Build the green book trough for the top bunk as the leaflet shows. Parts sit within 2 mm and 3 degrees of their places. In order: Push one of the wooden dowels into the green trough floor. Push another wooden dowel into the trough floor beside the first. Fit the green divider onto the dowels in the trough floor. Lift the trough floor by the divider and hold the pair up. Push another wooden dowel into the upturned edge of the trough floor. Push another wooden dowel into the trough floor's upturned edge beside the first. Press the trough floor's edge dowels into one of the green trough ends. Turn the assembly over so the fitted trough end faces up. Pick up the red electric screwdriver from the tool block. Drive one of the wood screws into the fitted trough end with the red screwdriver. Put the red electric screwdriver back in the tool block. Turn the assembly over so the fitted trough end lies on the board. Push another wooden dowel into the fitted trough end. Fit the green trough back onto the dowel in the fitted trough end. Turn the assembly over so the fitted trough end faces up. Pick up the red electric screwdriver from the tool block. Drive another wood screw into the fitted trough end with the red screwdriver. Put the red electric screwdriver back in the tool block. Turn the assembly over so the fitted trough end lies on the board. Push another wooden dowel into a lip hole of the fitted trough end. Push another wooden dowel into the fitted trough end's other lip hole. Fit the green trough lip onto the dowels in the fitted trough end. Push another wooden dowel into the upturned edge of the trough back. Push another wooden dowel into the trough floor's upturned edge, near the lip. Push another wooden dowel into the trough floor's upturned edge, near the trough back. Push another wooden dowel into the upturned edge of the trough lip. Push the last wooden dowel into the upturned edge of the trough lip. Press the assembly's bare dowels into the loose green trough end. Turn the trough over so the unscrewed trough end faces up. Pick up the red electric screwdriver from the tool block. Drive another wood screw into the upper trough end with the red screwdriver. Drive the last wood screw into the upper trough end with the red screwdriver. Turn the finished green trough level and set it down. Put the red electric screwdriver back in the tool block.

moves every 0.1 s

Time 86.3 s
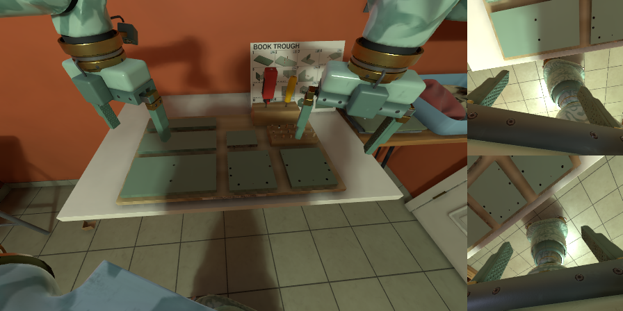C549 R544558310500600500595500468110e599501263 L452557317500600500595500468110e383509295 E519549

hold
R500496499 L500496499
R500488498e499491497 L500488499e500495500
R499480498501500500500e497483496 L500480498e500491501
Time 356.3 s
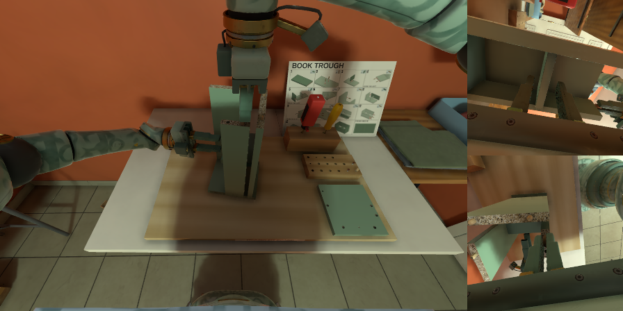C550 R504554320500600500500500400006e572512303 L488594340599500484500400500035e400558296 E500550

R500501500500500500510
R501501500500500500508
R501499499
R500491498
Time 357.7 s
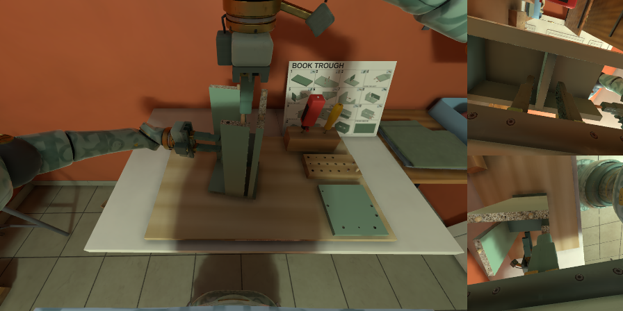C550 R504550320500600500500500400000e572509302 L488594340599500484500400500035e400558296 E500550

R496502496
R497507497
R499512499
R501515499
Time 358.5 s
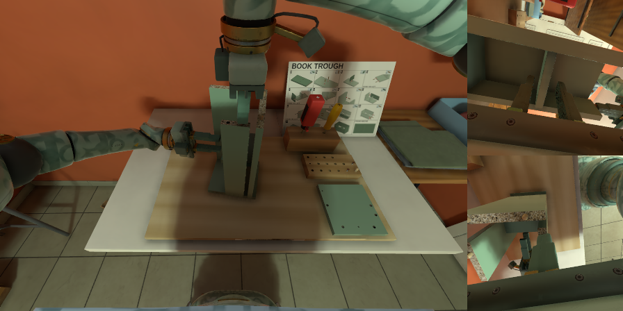C550 R502555320499600501500501400000e572513304 L488594340599500484500400500035e400558297 E500550

R501519501
hold
hold
R501511501
R501504501
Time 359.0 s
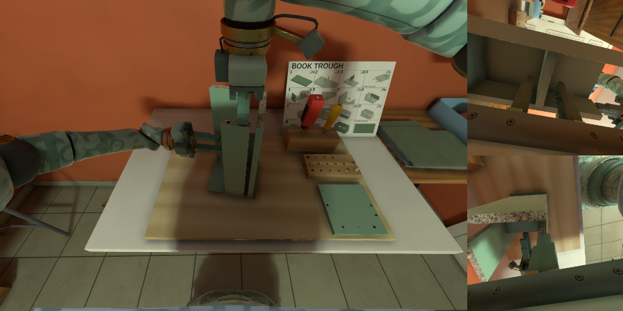C550 R502555320500600501500501400000e572513304 L488594340599500484500400500035e400558297 E500550

R501497501
R504490500499500500517
R520489502
R538495505
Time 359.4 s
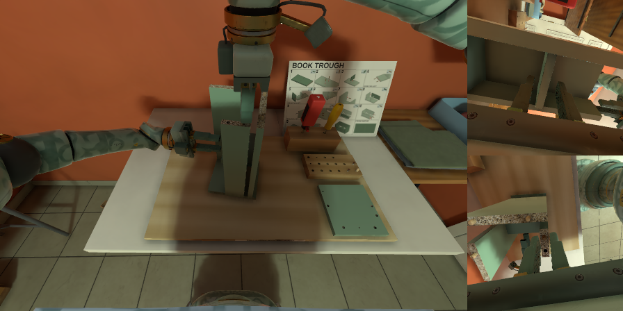C550 R506552320500600500500500400017e575511302 L488594340599500484500400500035e400557296 E500550

R548506506e543509490
R549515506
R547522506
R544526506
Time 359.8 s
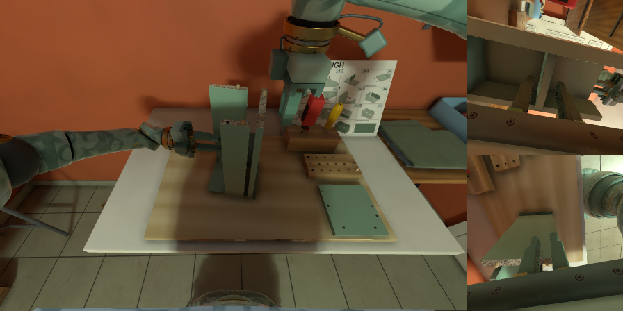C550 R526558322500600500500500400017e593515297 L488594340599500484500400500035e400557296 E500550

R543529506 L500500499
R543530507
R542531508
R541531507
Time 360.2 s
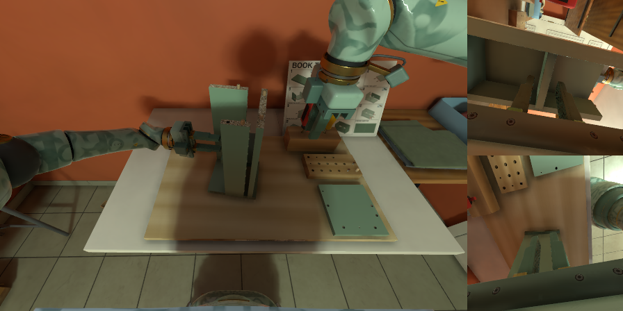C550 R545571325500600499500499400017e607523290 L488594340599500484500400500035e400557296 E500550

R541531508
R541531508
R541530509
R542529510
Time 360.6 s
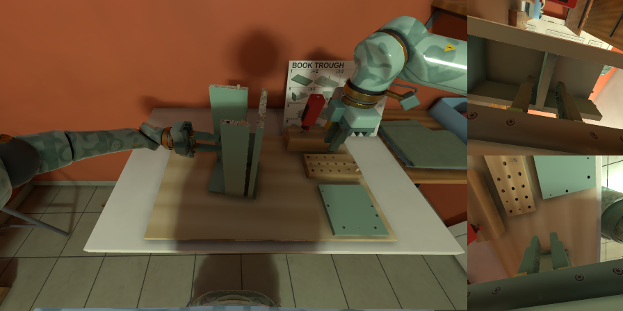C550 R562584329500600499500499400017e617530282 L488594340599500484500400500035e400557296 E500550

R542528510501501500500
R543528510
R543528510
R542529510
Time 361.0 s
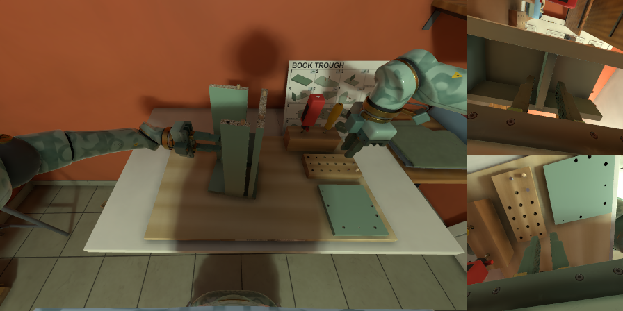C550 R579595333500600500500500400017e623535274 L488594340599500484500400500035e400557296 E500550

R541530509
R541531508
R540532506
R537532505
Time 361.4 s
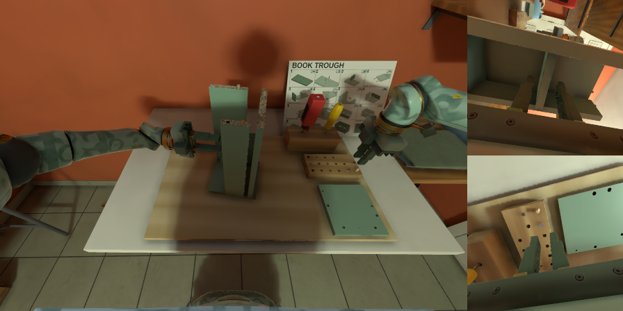C550 R597609336500600500500500400017e625540271 L488594340599500484500400500035e400557296 E500550

R524526503
R511518502
R502509501
hold
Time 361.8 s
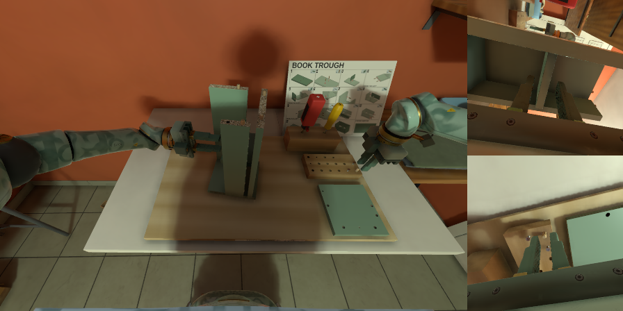C550 R606619337500600500500500400017e625544271 L488594340599500484500400500035e400557296 E500550

hold
hold
hold
R501506500
R501512501500500501500
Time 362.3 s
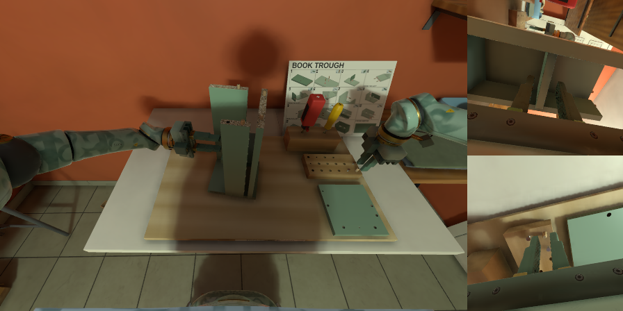C550 R606620337500600500500500400017e625544271 L488594340599500484500400500035e400557296 E500550

R500514501
R500512500
R500507499
hold
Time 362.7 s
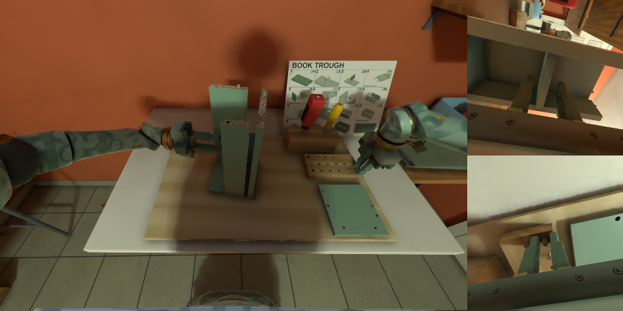C550 R606625338500600500500500400017e624546272 L488594340599500484500400500035e400557296 E500550

hold
R500500500501500500483
hold
R500499499500500500500
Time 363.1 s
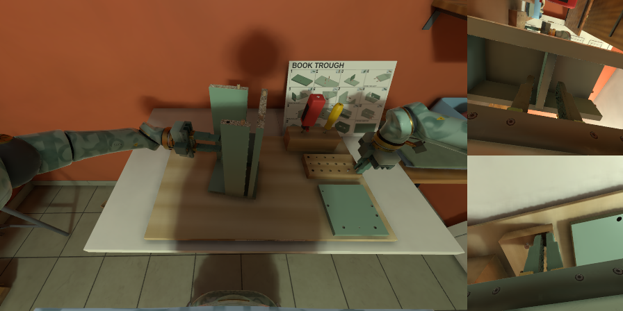C550 R606625338499600501500501400006e624546271 L488594340599500484500400500035e400557296 E500550

hold
R500498500
R500488499
R498476499
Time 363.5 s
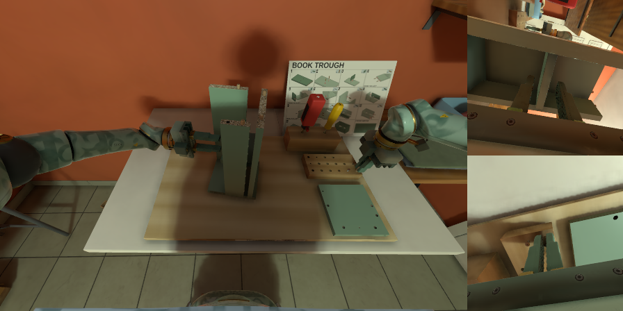C550 R606622338499600500500500400006e624545271 L488594340599500484500400500035e400557296 E500550

R487468497
R474464496
R465464495
R461465494
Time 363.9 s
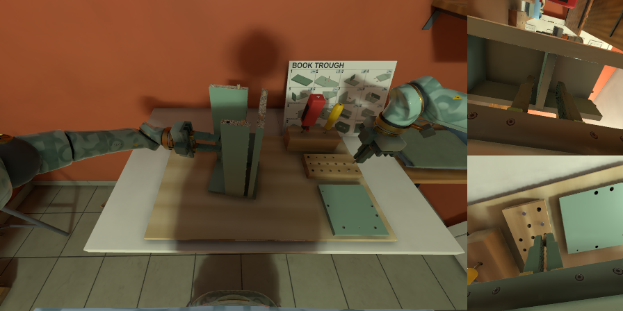C550 R594607336500600501500501400006e625540271 L488594340599500484500400500035e400557296 E500550

R459466493
R460467493
R460467493
R459467493499499500500
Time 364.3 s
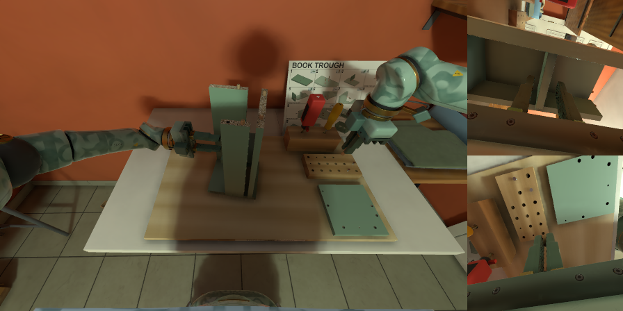C550 R579595334500600501500501400006e622535275 L488594340599500484500400500035e400557296 E500550

R459466492
R460467492
R460467492
R460467492
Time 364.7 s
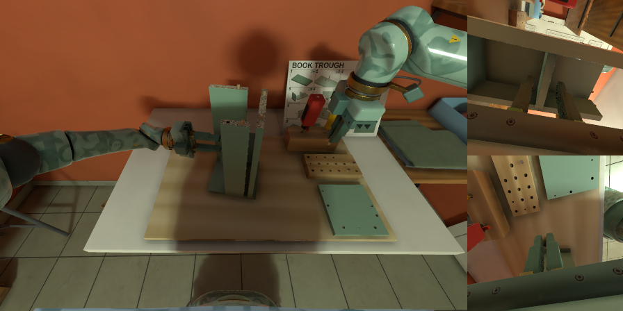C550 R560578331500600500500500400006e615529283 L488594340599500484500400500035e400557296 E500550

R460467491
R460467491
R460468491
R459468492
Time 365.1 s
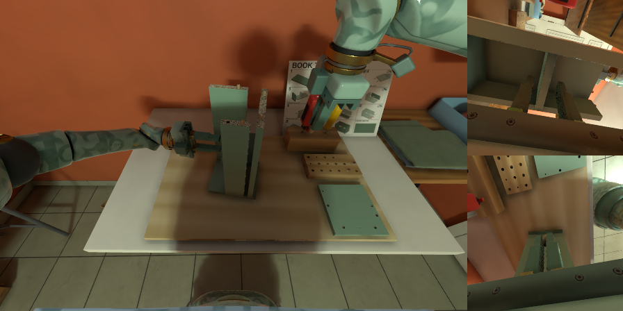C550 R544566328500600500500500400006e606521290 L488594340599500484500400500035e400557296 E500550

R458469492500500500500
R457469492
R457471492
R456474492
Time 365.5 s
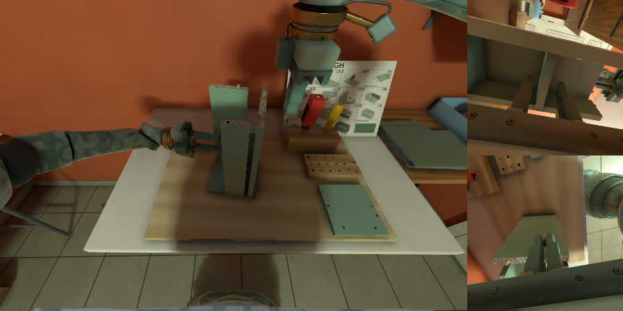C550 R524552325500600500500500400006e591512297 L488594340599500484500400500035e400557296 E500550

R454478492
R452483492500500500500
R450493493
R452503495
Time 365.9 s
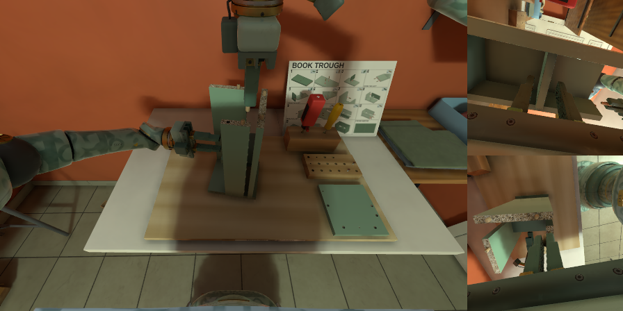C550 R506546322501600500500500400006e573507301 L488594340599500484500400500035e400557296 E500550

R467510497
R485512498
R497508499
hold
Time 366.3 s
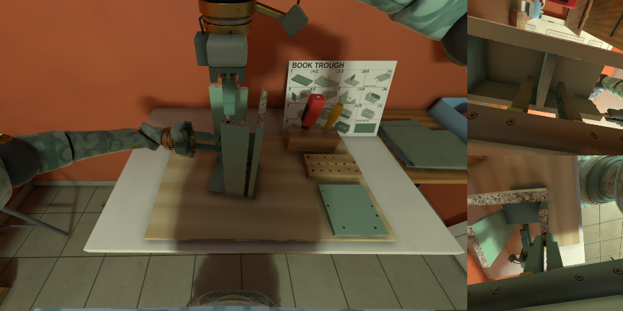C550 R496550321500600500500500400006e565509303 L488594340599500484500400500035e400557296 E500550

hold
hold
R499502500
R499505501
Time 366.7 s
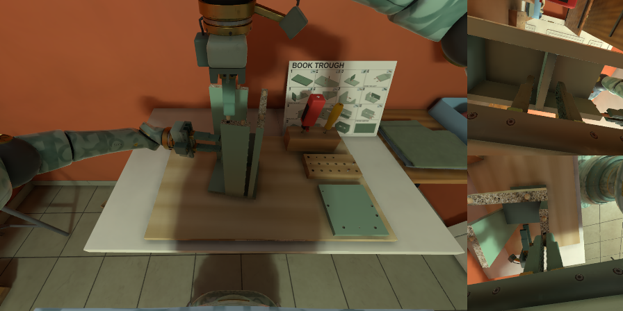C550 R496551321500600500500500400006e565509303 L488594340599500484500400500035e400557296 E500550

R499506501
R500505500
R500505499
R500504499
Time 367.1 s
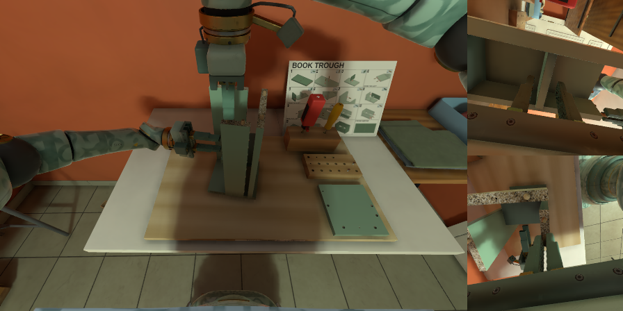C550 R496553322500600500500500400006e565511304 L488594340599500484500400500035e400557296 E500550

R500502500
hold
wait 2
R500501500500500500510
R500501500500500500508
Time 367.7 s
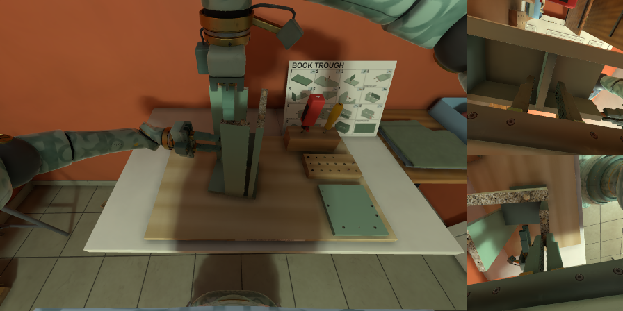C550 R496554322500600500500500400008e565511304 L488594340599500484500400500035e400557296 E500550

hold
hold
hold
R500493499
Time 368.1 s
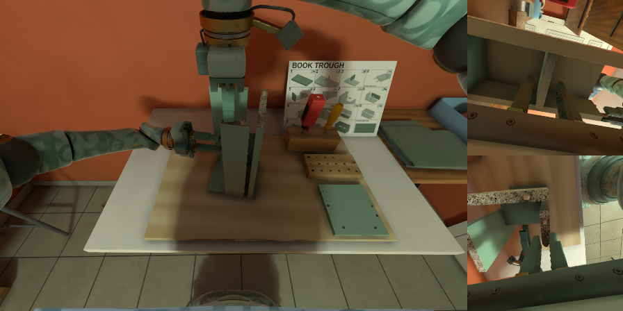C550 R496554322500600500500500400014e565511304 L488594340599500484500400500035e400557296 E500550

R500485499e498494498
R500486499
hold
R500499499
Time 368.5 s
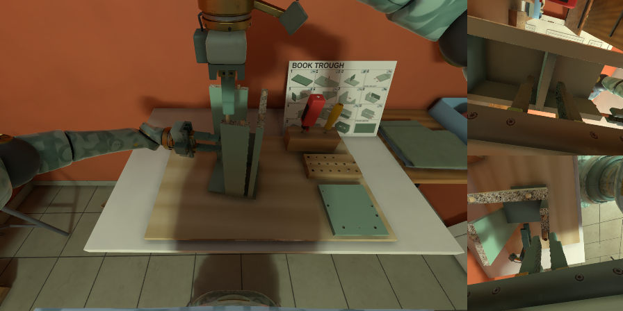C550 R496550322500600500500500400014e564509303 L488594340599500484500400500035e400557296 E500550

R500499499500500500486
hold
hold
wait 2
R500501498
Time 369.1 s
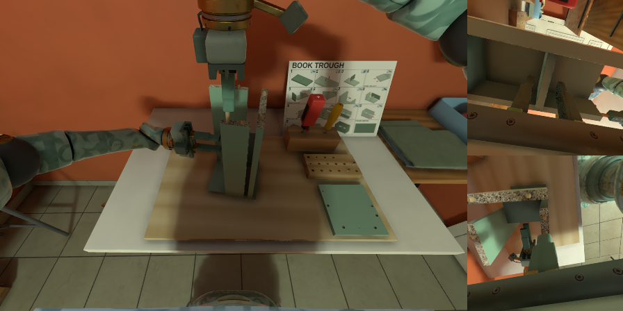C550 R496549321500600500500500400000e564509303 L488594340599500484500400500035e400557296 E500550

R498502496
R498506497
R499510498
R500514499
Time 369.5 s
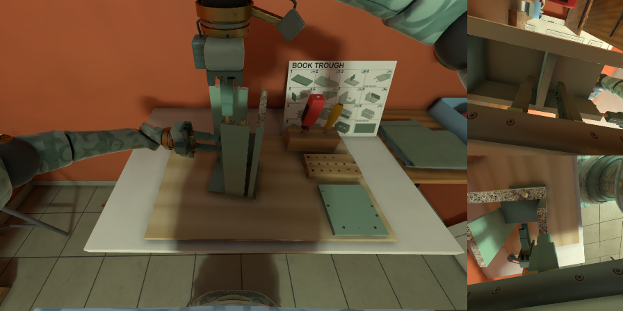C550 R495551321500600500500500400000e564510304 L488594340599500484500400500035e400557296 E500550

R500517500
R500520500
R500524500
R500523500
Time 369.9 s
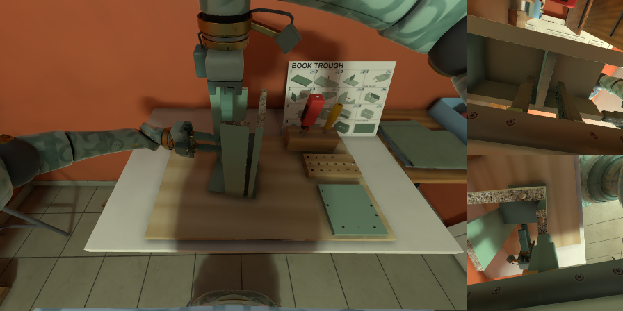C550 R495555321499600501500501400000e565513305 L488594340599500484500400500035e400558297 E500550

hold
hold
hold
R501511501
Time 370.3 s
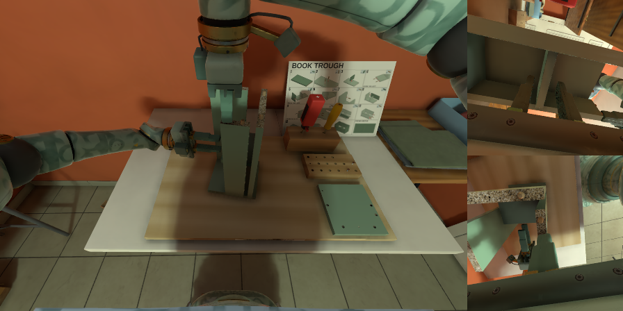C550 R495555321499600501500501400000e565513305 L488594340599500484500400500035e400558297 E500550

R501504501
R501496500
R504490499499500500540
R522488498500500500540
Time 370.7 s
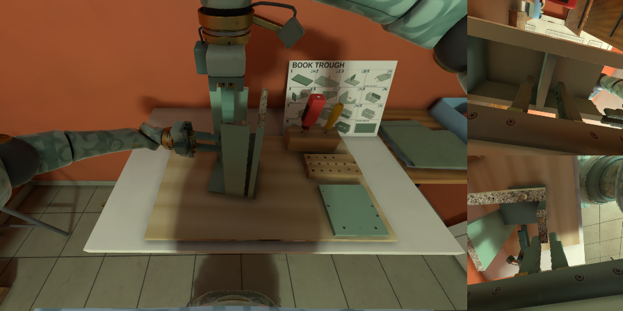C550 R497552320500600500500500400031e565511304 L488594340599500484500400500035e400557296 E500550

R542492496500500500540
R553502495500500500540
R554511494500500500540e550513490
R551520493500500499529
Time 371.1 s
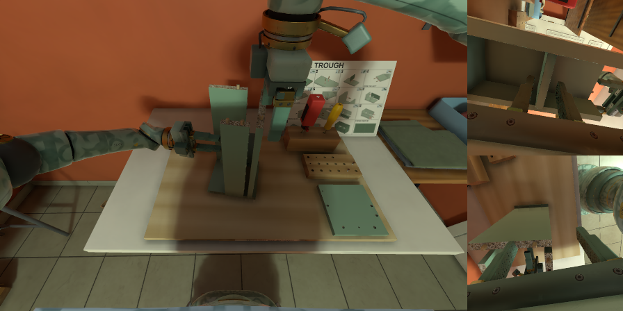C550 R515554319499600501500501400095e584513300 L488594340599500484500400500035e400558296 E500550

R548526493
R546530493
R544533493
R542536493
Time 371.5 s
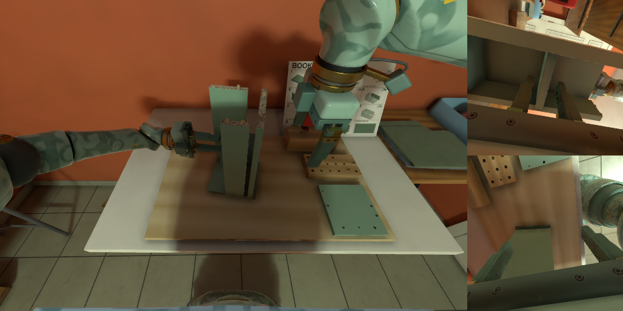C550 R535567316500600501500501400110e603522292 L488594340599500484500400500035e400558296 E500550

R540537493
R539538494
R538540495
R538540496500501500500
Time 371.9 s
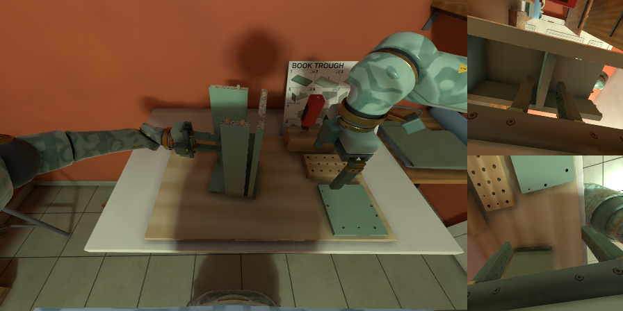C550 R552583313500600500500500400110e617531281 L488594340599500484500400500035e400558296 E500550

R538540496
R538539497500500500500
R538539497
R539539497
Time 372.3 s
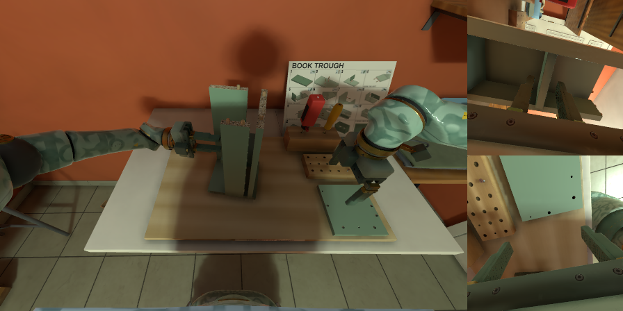C550 R571603312500600500500500400110e626539268 L488594340599500484500400500035e400558296 E500550

R538538496
R538539494
R535538493
R524530495
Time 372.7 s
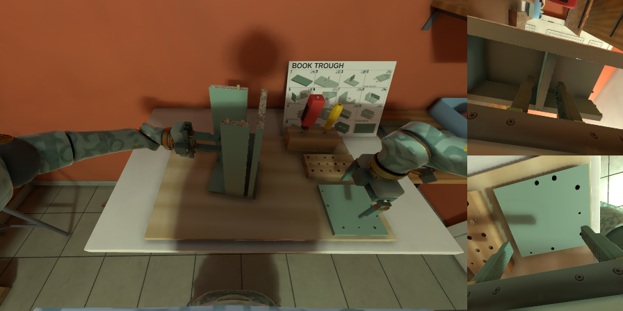C550 R586619309500600500500500400110e631543257 L488594340599500484500400500035e400558296 E500550

R511520498
R503510499
hold
hold
R500499500
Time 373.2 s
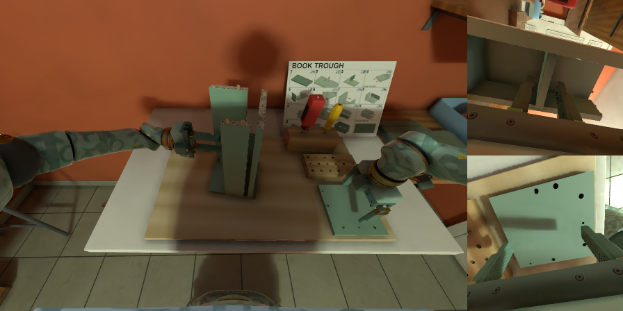C550 R588623309500600500500500400110e632544256 L488594340599500484500400500035e400558296 E500550

R500501499
R501510496
R502520493
R501522495500501501500
